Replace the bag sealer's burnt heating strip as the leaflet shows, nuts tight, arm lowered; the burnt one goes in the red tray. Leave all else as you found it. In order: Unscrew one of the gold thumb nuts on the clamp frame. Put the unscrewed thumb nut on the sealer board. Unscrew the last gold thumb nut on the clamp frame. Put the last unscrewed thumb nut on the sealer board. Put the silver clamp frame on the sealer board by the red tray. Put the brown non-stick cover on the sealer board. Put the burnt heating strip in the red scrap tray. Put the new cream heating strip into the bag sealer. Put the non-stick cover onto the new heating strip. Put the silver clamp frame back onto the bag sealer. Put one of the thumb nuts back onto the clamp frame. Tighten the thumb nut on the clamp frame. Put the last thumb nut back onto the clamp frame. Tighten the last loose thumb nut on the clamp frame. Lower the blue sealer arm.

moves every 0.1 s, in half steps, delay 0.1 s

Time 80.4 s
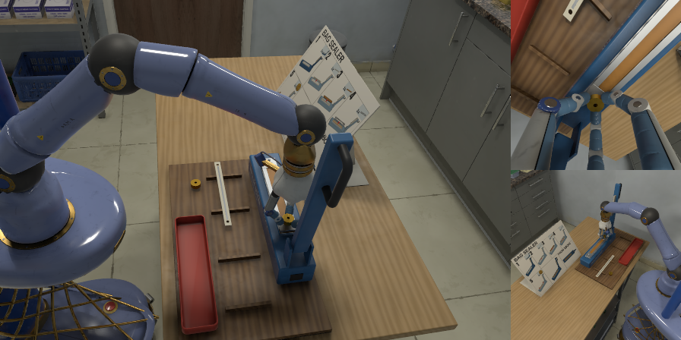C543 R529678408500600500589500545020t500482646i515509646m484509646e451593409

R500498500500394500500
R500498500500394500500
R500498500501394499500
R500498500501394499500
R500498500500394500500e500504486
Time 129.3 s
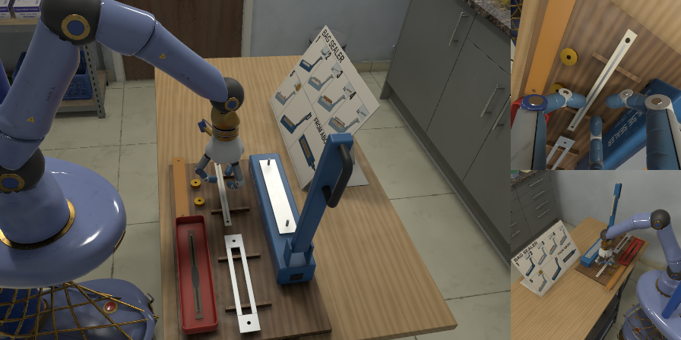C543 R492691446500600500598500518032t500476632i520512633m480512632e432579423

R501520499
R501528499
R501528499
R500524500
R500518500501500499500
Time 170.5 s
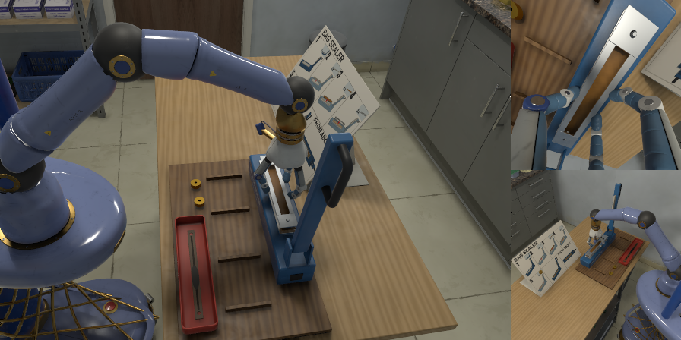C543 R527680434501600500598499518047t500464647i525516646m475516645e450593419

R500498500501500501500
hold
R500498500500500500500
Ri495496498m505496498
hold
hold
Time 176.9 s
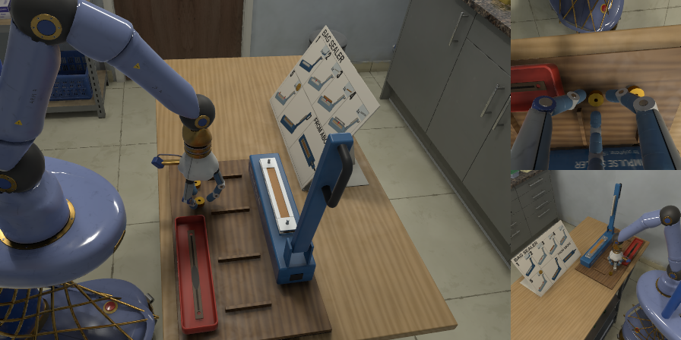C543 R478696436500600500540500592035t500474647i522513647m478512647e425575415

R500510500
R500502500
hold
hold
Rt500504500i497498500m502499500
Rt500506500i495497500m504498500
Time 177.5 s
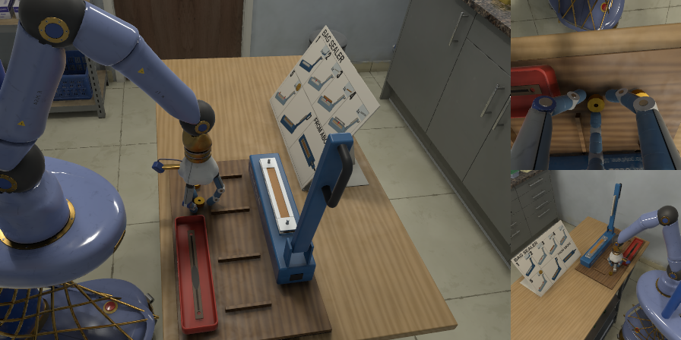C543 R478699436500600500540500592035t500474647i522513647m478512647e427576415

Rt500506500m504498500
Rt500506500i495497500m504498500
Rt500506500i495497500m504498500
Rt500501500i499499500m504498500
Rt500504498i495497497m504498498
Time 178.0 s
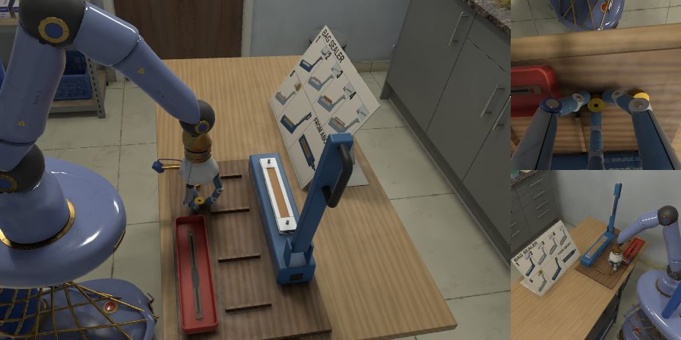C543 R478699436500600500540500592022t500482648i516510648m483510647e427576415

Rt500510495i487492493m511493494
Rt500514494i484490491m514491492
Rt500513494
Ri485491492
R500492500
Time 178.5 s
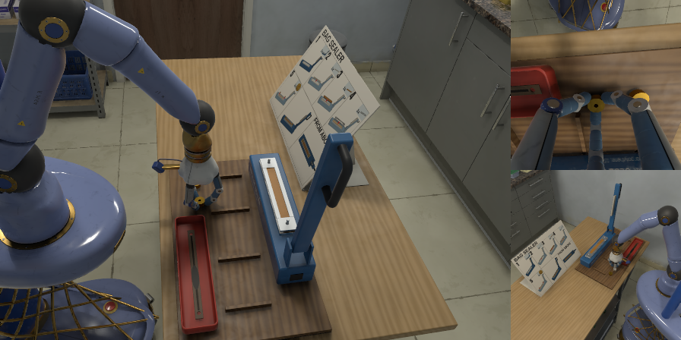C543 R478699436500600500540500592020t500483647i515509647m483509646e427576415

R500484500
R500476500
R500470500
R500472500
R500480500
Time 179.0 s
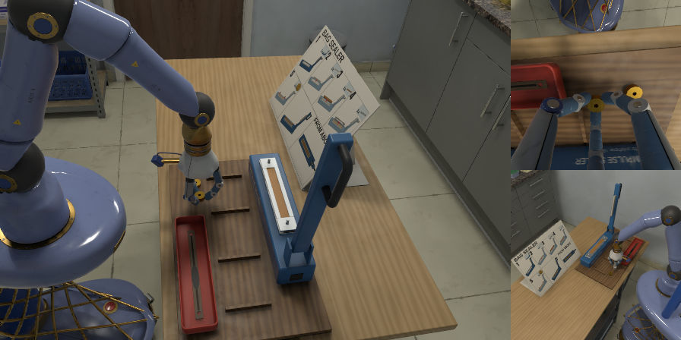C543 R478693436500600500540500592020t500483647i515509647m483509646e424575415

R500490500
hold
hold
hold
R511494494500492500500i486490492m514492492
R525484485500484500500
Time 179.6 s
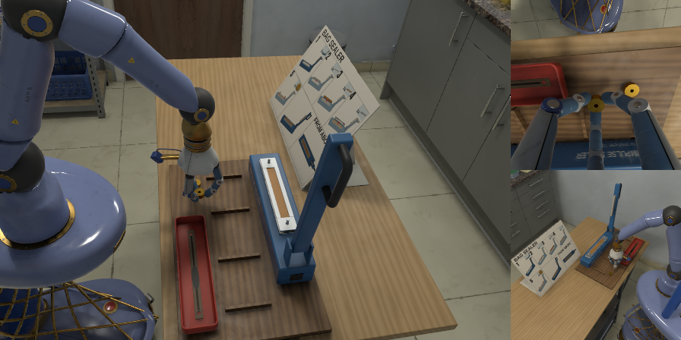C543 R478691436500600500540500592020t500483647i515509647m483509646e422574414

R548472474500474500500
R566464464500464500500
R577458458500456500500t500513494i484490491m515492492
R581454456501454499500t500514493i482489490m516491491
R583456455501454499500t500516492i480488488m518489490
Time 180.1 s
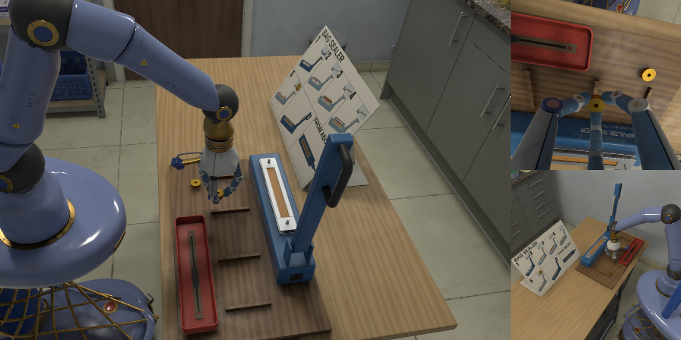C543 R492683429500600500513500599020t500483647i516509647m484510646e427576410

R584460453500452500500t500517491i479488487m519489488
R585466452499452499500m519489489
R588474452500454497500e553538482
R587482453500454497500
R580488458499458499500
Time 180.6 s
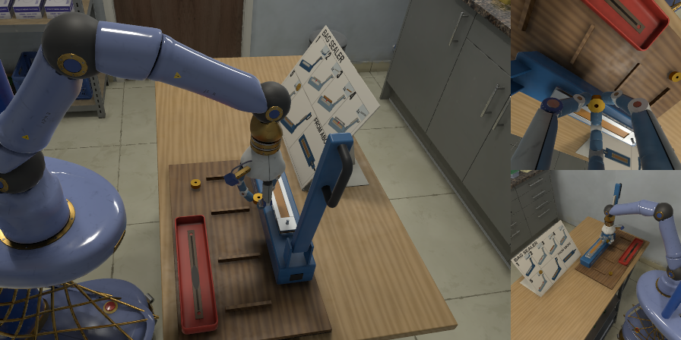C543 R515673416500600500469499595019t500484646i515509647m484510646e440584404

R559492468499470499500
R536494480500482497500
R517496491500490497500
Rt500511495i485491492m513491493
R500500500500500500500
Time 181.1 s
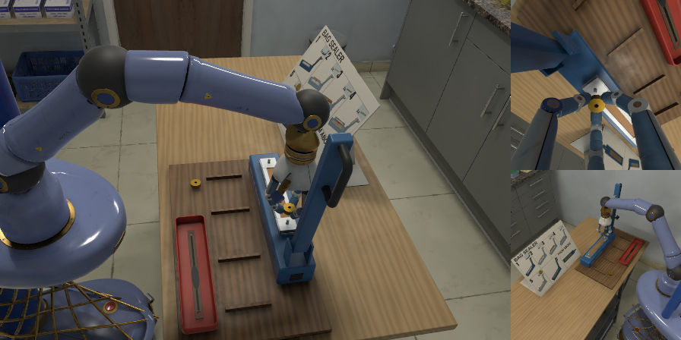C543 R529671408500600500446500584019t500484646i515509647m484510646e450593400

hold
hold
hold
hold
R500510500
R501518499
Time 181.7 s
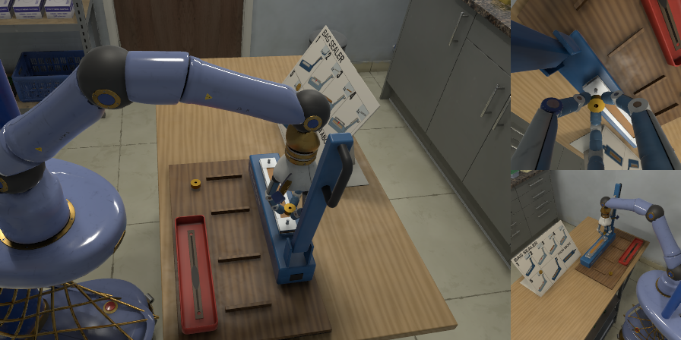C543 R529671408500600500446500584020t500483647i515509647m484509646e450593400

R501520499
R500516500
R500512500
R500508500
R500506500
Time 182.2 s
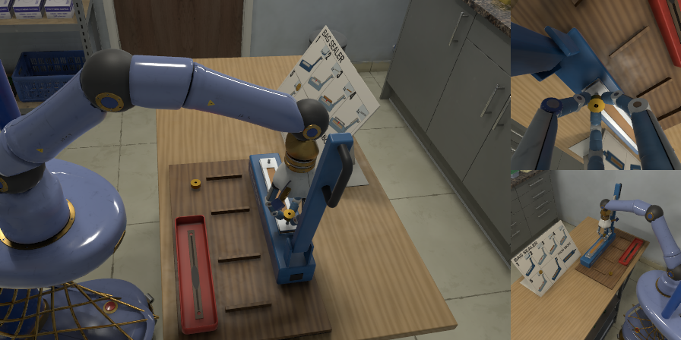C543 R529675408500600500446500584020t500483647i515509647m484509646e451594400

R500504500
R500504500
R500506500
Rt500512494i484490491m515492492
R500508500t500514493i483488489m517491491
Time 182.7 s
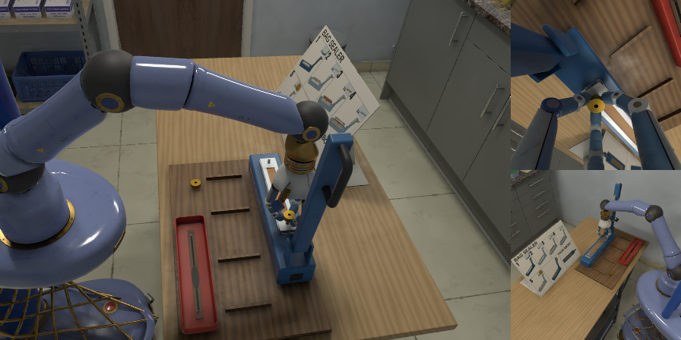C543 R529676408500600500446500584020t500483647i515509647m484509646e451594400

Rt500516492i481487488m518489489
Ri480487488m519489489
hold
hold
R497500497
R497496497
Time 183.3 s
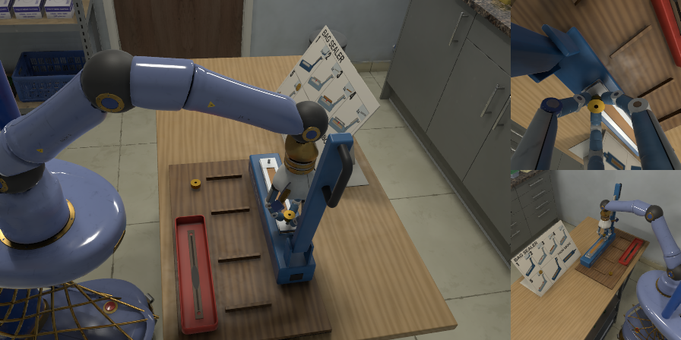C543 R529676408500600500446500584019t500483646i515509646m484509646e451594400

R497496497
Rt500511495i485491492m513492493
R499500501
R500504500
R500504500
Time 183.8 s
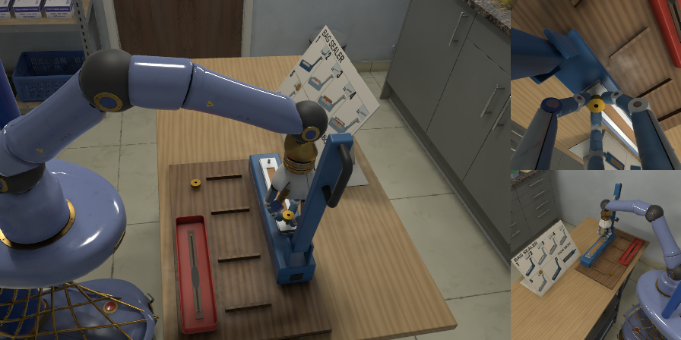C543 R529676408500600500446500584020t500483647i515509647m484510646e450594399

R500504500
R500504500
R500504500
hold
hold
